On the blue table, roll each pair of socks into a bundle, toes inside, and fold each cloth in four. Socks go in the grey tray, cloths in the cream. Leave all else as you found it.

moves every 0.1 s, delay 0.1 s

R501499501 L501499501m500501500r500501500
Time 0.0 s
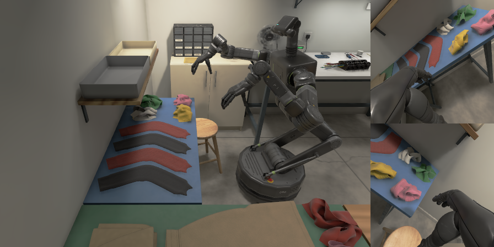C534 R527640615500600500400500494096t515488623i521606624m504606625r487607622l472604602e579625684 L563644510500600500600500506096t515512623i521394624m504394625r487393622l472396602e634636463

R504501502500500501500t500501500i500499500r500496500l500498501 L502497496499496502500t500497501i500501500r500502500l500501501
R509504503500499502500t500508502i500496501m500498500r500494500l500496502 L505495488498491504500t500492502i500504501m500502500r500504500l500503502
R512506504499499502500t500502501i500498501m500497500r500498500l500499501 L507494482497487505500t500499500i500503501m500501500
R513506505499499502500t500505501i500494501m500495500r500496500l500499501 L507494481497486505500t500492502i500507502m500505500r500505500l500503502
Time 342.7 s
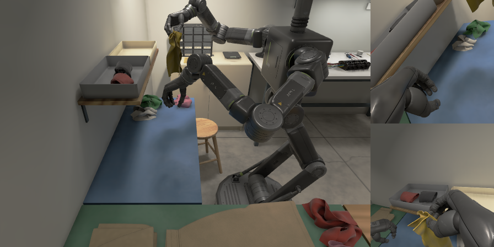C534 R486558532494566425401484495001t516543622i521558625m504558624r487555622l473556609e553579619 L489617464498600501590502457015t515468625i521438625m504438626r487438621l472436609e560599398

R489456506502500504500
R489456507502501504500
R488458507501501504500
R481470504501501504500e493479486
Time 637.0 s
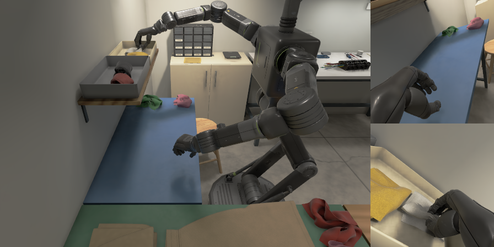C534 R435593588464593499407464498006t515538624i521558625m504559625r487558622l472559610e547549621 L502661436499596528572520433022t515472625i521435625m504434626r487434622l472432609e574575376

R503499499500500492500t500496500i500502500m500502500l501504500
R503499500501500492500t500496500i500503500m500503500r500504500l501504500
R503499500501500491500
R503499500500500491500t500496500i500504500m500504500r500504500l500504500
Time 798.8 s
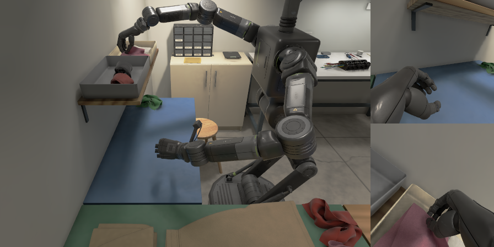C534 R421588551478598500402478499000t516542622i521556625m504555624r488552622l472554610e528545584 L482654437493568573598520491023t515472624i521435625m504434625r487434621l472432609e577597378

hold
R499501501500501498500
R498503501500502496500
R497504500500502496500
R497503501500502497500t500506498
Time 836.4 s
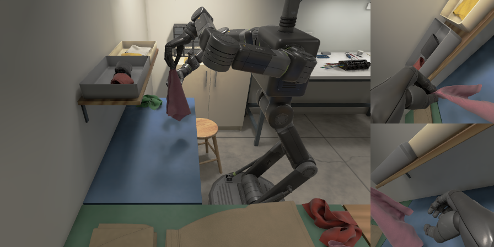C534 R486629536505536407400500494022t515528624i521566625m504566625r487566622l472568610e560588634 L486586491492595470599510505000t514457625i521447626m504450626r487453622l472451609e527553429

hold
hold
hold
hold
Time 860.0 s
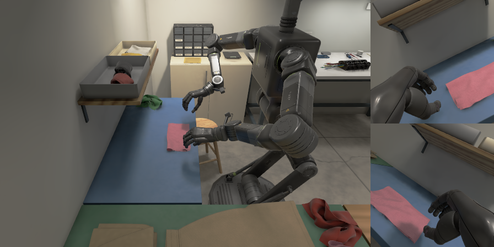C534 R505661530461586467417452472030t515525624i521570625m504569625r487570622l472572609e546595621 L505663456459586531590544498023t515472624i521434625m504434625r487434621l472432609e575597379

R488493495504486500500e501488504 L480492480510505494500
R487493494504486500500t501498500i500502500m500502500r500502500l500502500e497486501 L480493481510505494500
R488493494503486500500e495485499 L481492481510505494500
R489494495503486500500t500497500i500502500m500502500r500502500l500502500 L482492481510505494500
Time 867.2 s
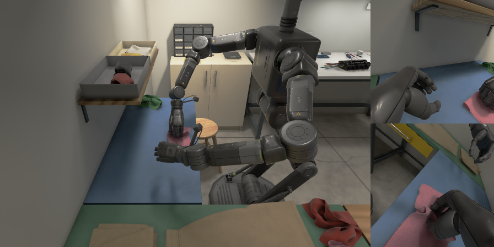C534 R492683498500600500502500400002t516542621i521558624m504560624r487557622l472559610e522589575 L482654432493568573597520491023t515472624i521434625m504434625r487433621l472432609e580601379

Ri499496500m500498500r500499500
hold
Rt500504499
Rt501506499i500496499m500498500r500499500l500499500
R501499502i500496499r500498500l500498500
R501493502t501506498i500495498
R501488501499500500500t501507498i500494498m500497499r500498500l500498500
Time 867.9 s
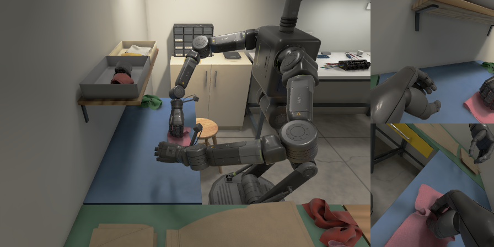C534 R492682498501600500502500400001t516542622i521557625m504558624r487555622l472557610e522588575 L482654432493568573597520491023t515472624i521434625m504434625r487433621l472432609e580601379

R501485501
R501485501499500500500
R501485501m500497499
R501489501499500500500r500499500l500499500
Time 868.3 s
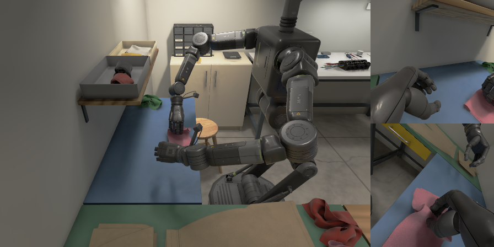C534 R492677498501600499502499400000t516542622i521557625m504558624r487554622l472555610e521584577 L482654432493568573597520491023t515472624i521434625m504434625r487433621l472432609e580601379

R501494501
Ri499493498m500497499
hold
Rt500507497
Rt501508497m500497499
hold
R501495501
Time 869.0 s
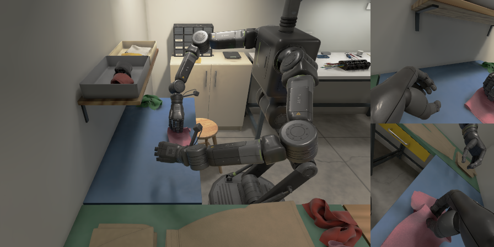C534 R493675498501600498502498400000t516542622i520556625m504557625r487553622l472555610e521582578 L482654432493568573597520491023t515472624i521434625m504434625r487433621l472432609e580601379

R500484502498501500500r500499500
R500474503496502500500l500499500
R499470503495502500500
R500470503495502500500
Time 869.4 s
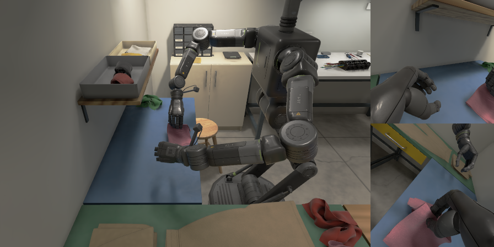C534 R492667499500600494500494400000t516542622i520556625m504557624r487552622l472554610e521579581 L482654432493568573597520491023t515472624i521434625m504434625r487433621l472432609e580601379

R500470503495502500500
R500472503495503500500
R500476505494507501500
R499479508492511502500
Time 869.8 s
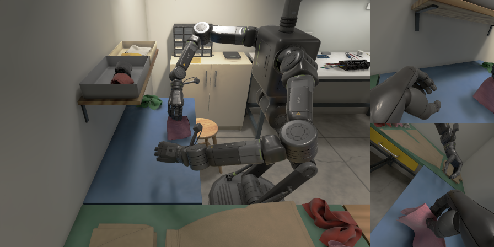C534 R492655499500599487495487401000t516542622i520556625m504557624r487552622l472554609e523573587 L482654432493568573597520491023t515472624i521434625m504434625r487433621l472432609e580601379

R499481510491512502500
R499481509491512502500
R500481509492512501500
R499481508492511502500
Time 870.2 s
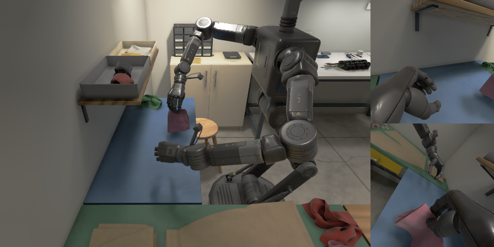C534 R491647502493597475478474406000t516542622i520556625m504556624r487552622l472554609e526568597 L482653432493568573597520491023t515472624i521434625m504434625r487433621l472432609e580601379

R499481508491512502500
R500481508492512501500
R500481509496514501500
R499481509499516501500
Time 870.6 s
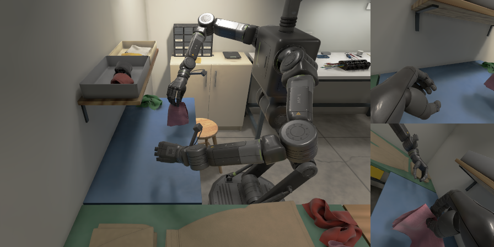C534 R490639505486593466462463415000t516542622i520556625m504556624r487552622l472554609e530564604 L482654432493568573597520491023t515472624i521434625m504434625r487433621l472432609e580601379

R499480509500517500500
R499480510500517500500
R499480511500517500500
R498481511501517500500e508469488
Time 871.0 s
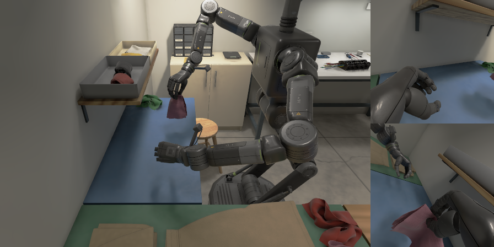C534 R489631509477593470442462427000t516542622i520556625m504556624r487552622l472554609e532546599 L482654432493568573597520491023t515472624i521434625m504434625r487433621l472432609e580601379

R498481511501517500500e508475490
R499482510501517499500e508479491
R499483510501516498500e508479491
R499486510501514497500e507482491
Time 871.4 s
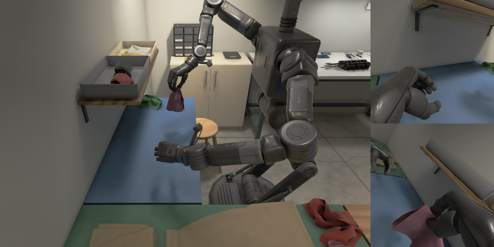C534 R487623514472593478425464444000t516542622i520556625m504556624r487552622l472554609e536535595 L482654432493568573597520491023t515472624i521434625m504434625r487433621l472432609e580601379

R498487509502514496500e507484492
R498488509502514495500e507486492
R498487509502513495500e507486492
R498487509502513495500e507487493
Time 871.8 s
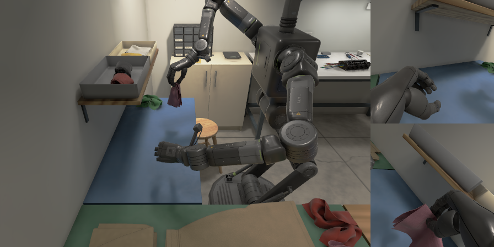C534 R486618518474595486413470461000t516542622i520556625m504556624r487552622l472554609e539529591 L482654432493568573597520491023t515472624i521434625m504434625r487433621l472432609e580602379

R498488509502514495500e506489494
R498487510501514496500e505491495
R498487510501513496500e504493497
R498488510502513495500e503495498
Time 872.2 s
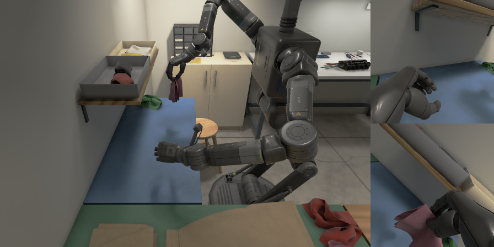C534 R485613522478597493405477479000t516542622i520556625m504556624r487552622l472554609e542524589 L482653432493568573597520491023t515472624i521434625m504434625r487433621l472432609e580601379

R498488509502514495500e501498499
R498489508502512496500e500500500
R500493506501507498500
hold
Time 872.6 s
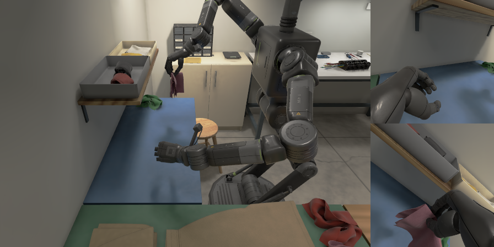C534 R484609525484599499401484496000t516542622i520556625m504556624r487552622l472554609e543523589 L482654432493568573597520491023t515472624i521434625m504434625r487433621l472432609e580601379

R501499501500500500500
hold
hold
hold
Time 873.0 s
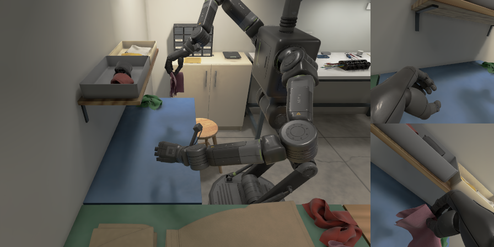C534 R484608526484599499401484496000t516542622i520556625m504556624r487552622l472554609e543523589 L482654432493568573597520491023t515472624i521434625m504434625r487433621l472432609e580601379

hold
R502499502
hold
hold
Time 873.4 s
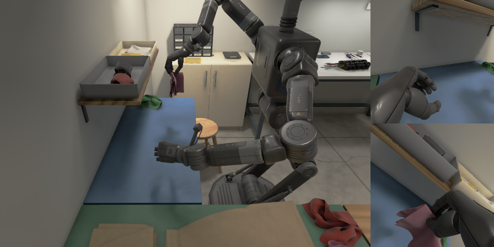C534 R484609526484599499401484496000t516542622i520556625m504556624r487552622l472554609e543523589 L482654432493568573597520491023t515472624i521434625m504434625r487433621l472432609e580601379

hold
hold
hold
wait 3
R499483511502500500500e505504518
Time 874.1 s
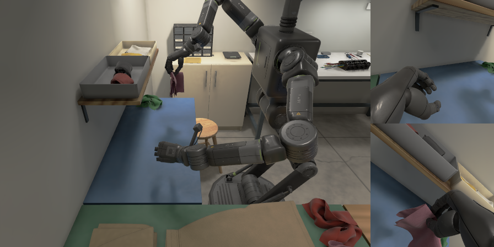C534 R484609526484599499401484496000t516542622i520556625m504556624r487552622l472554609e543523589 L482654432493568573597520491023t515472624i521434625m504434625r487433621l472432609e580601379

R497467521503500500500e509509534
R496460526504500500500e512510537
R496460527504500500500e515503527
R496461526504500500500
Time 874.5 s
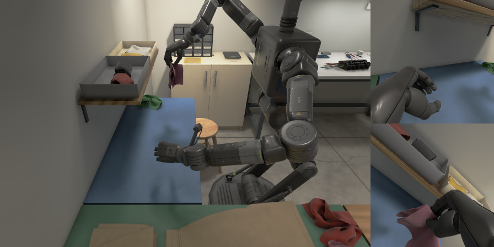C534 R483597533484599503401484496000t516542622i520556625m504556624r487552622l472554609e546526601 L482653432493568573597520491023t515472624i521434625m504434625r487433621l472432609e580601379

R495462523505499501500
R493466519505500500500
R490471516504501500500
R488475514504501500500
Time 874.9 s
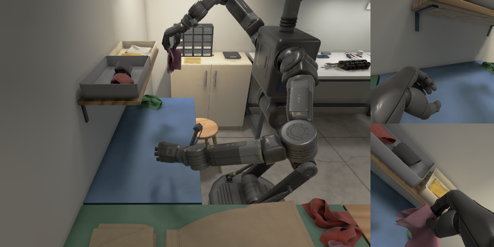C534 R480582543484598510401484494000t516542622i520556625m504556624r487552622l472554609e553523607 L482653432493568573597520491023t515472624i521434625m504434625r487433621l472432609e580601379

R488475515505500500500e505492496
R489474515505500500500
R488475513504501500500
R486483509
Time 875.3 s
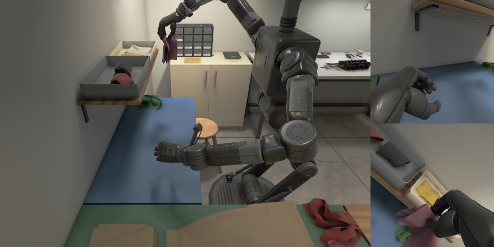C534 R475571549484597517401485494000t516542622i520556625m504556624r487552622l472554609e555521606 L482654432493568573597520491023t515472624i521434625m504434625r487433621l472432609e580601379

R482490506501500499500
R480494504501500498500
R480495502
R481497501500500499500
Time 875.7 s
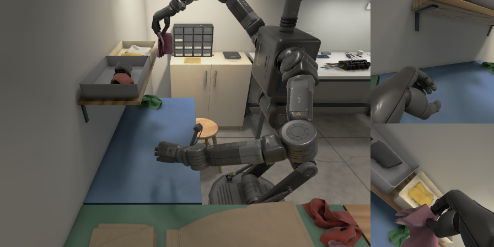C534 R467566551487597519401487494000t516542622i520556625m504556624r487552622l472554609e552521603 L482654432493568573597520491023t515472624i521434625m504434625r487433621l472432609e580601379

R481501501500500498500e489503488
R482503501
R482503500500500499500
R482503500500500499500
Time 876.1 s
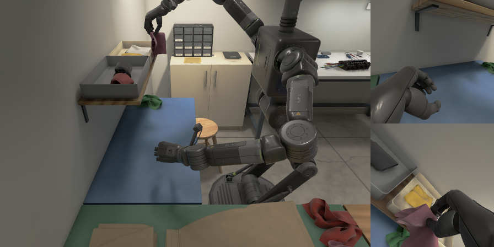C534 R458566551489597519401490494000t516542622i520556625m504556624r487552622l472554609e547523598 L482654432493568573597520491023t515472624i521434625m504434625r487433621l472432609e580601379

R483503501500500499500
R484505501
R486507500
R486508500
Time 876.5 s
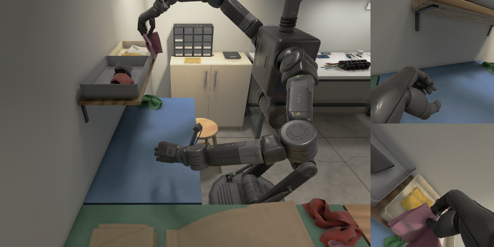C534 R450568551491598520400492494000t516542622i520556625m504556624r487552622l472554609e541526593 L482654432493568573597520491023t515472624i521434625m504434625r487433621l472432609e580601379

R486508500
R486508501
R486509501e492507490
R487509500
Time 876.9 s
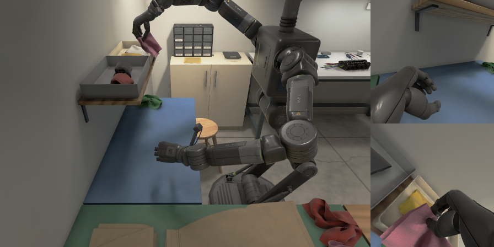C534 R444572550491598520400492494000t516542622i520556625m504556624r487552622l472554609e537530589 L482654432493568573597520491023t515472624i521434625m504434625r487433621l472432609e580601379

R488508500
R489508501500500501500
R488508501500500502500
R488509501
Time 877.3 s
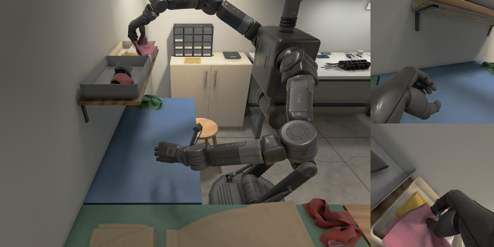C534 R438576550491598520401492494000t516542622i520556625m504556624r487552622l472554609e533534585 L482654432493568573597520491023t515472624i521434625m504434625r487433621l472432609e580601379

R488509500499500501500
R489507500499500502500
R490505500
R491506501500500502500
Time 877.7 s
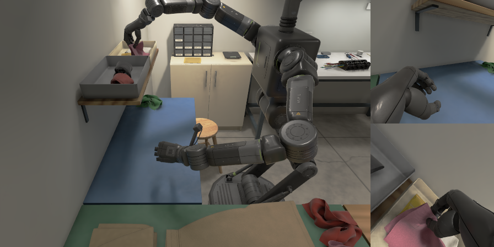C534 R432580550489598519401490494000t516542622i520556625m504556624r487552622l472554609e530538582 L482654432493568573597520491023t515472624i521434625m504434625r487433621l472432609e580601379

R491506501500500502500
R490506501500500502500
R490505501500500502500
R492505501500500502500
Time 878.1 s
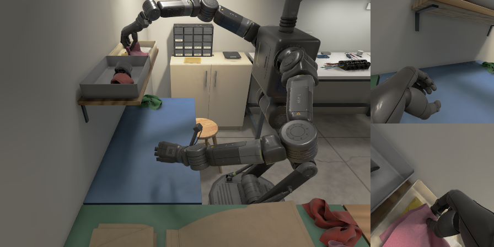C534 R427583549486597519401487494000t516542622i520556625m504556624r487552622l472554609e528542579 L482654432493568573597520491023t515472624i521434625m504434625r487433621l472432609e580601379

R494505501
R495504501500500501500
R495504501500500501500
R495505500500500502500
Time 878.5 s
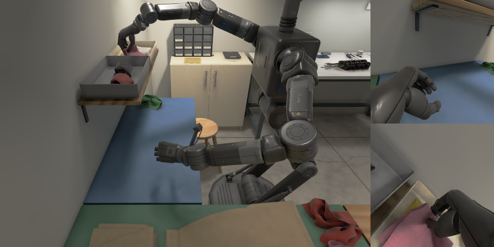C534 R423586549485597519401486494000t516542622i520556625m504556624r487552622l472554609e526545577 L482654432493568573597520491023t515472624i521434625m504434625r487433621l472432609e580601379

R495504500
R497502501
hold
hold
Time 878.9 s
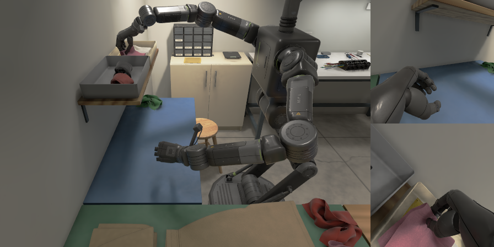C534 R421588549483597519401484494000t516542622i520556625m504556624r487552622l472554609e525547575 L482654432493568573597520491023t515472624i521434625m504434625r487433621l472432609e580601379

hold
R502499502
R501500502499500500500
R500501502497498500500
R500502502495496499500
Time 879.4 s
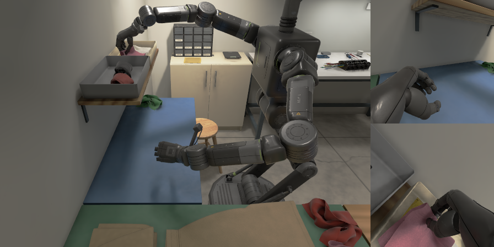C534 R421588549483597519401484494000t516542622i520556625m504556624r487552622l472554609e525547575 L482654432493568573597520491023t515472624i521434625m504434625r487433621l472432609e580601379

R500502502493496499500
R500502503493496500500t500507497i500494498
R500501502495497501500t500505498i500495498
R499499502497499502500t500505499i500495499m500499500
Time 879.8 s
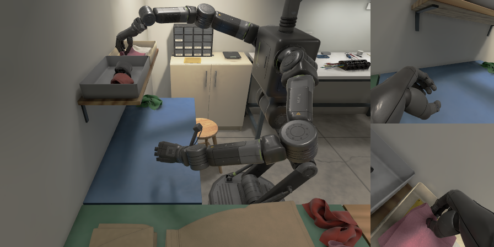C534 R420589549483598509402484490000t516542622i520556625m504556624r487552622l472554609e525549579 L482654432493568573597520491023t515472624i521434625m504434625r487433621l472432609e580601379

R499498500498500502500t500502500i500497499r500502500l500502500
R499498501499500502500t499496501i500502500m500503501r500506500l500505500
R499499501499500503500t499491501i500505500m500505500r500507499l500509500
R499499502498500503500t499492501i500504500m500503500r500507500l500506500
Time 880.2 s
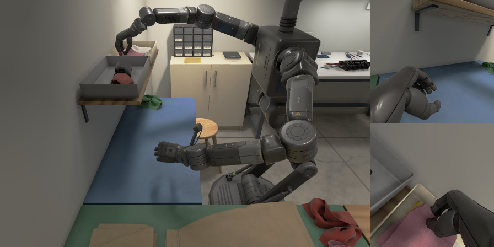C534 R419589549481598506402481489000t516541623i521556625m504557625r487554622l472555609e525550580 L482654432493568573597520491023t515472624i521434625m504434625r487433621l472432609e580601379

R500498502498499502500t500491501i500506500m500505500r500508500l500506500
R500498502498499502500t500496501i500503501m500503501r500505500l500504500
R499499501498500502500t500495500i500505500m500505500r500506500l500506500
R499498501498500503500
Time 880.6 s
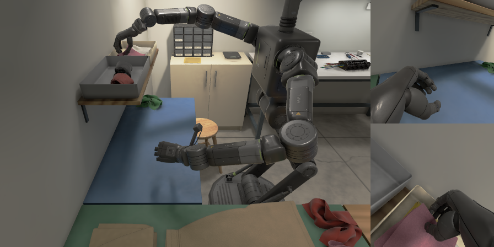C534 R418589549477597503403478489016t515531624i521562625m504562625r487563621l472564609e525550582 L482654432493568573597520491023t515472624i521434625m504434625r487433621l472432609e580601379

R499496501498500505500t500497500
R500494502497499506500
R501493502496499507500
R501492502496499507500t500501500i500501500r500499500l500499500
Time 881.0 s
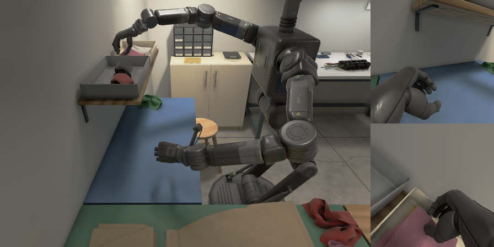C534 R417588549471596500405471489022t515528624i521565625m504565625r487566622l472568610e526550585 L482654432493568573597520491023t515472624i521434625m504434625r487433621l472432609e580601379

R500492502497499507500t500501500i500500501l501500500
R500491501499500506500i500499500m500499500
R500490501499500506500t501505499r500495500l500496500
R501489502499500505500t501507499i500498499r500499500l500499500
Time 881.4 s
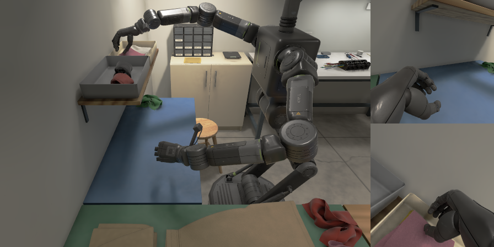C534 R416584549462592496408461490022t515529624i521566626m504565625r487566622l473568610e528549589 L482654432493568573597520491023t515472624i521434625m504434625r487433621l472432609e580601379

R509484509500500500500t500504499r500501500
R518479517501501494500t500498500i500501500m500501500l500503500
R523476521501501492500t499494501r500502500
R523477522500501492500i500502501r500502500l500502500
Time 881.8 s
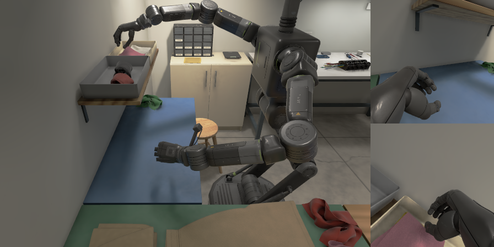C534 R419578552461592496408461490016t515533623i521564625m504565625r487565622l473567610e531545593 L482654432493568573597520491023t515472624i521434625m504434625r487433621l472432609e580601379

R523483524500501493500r500501500
R524490527500501494500t500498500i500501500m500501500r500501500l500501500
R525493528500501495500e518492523
R525493529500501496500t500498500i500501500m500502500r500501500l500501500
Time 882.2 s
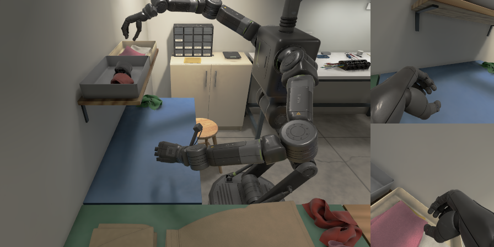C534 R429571562471596497405471492023t515528624i521566626m504566625r487567622l473569610e536541602 L482654432493568573597520491023t515472624i521434625m504434625r487433621l472432609e580601379

R525493528501501496500
R526493528501501496500i500501500r500501500l500501500
R525493528500501496500
R523494526500501496500
